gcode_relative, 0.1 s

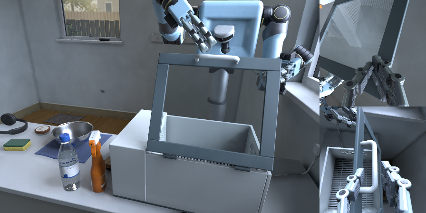R 676 -90 515, 15 67 -72, 98 0 20, 32. L 644 89 430, 79 -58 -20, 59 81 0, 0. Camera 1276 -86 558, -91 -21 -36, -23 97 2

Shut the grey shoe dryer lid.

T1 G91 G1 X0.7 Y0.8 Z-0.9
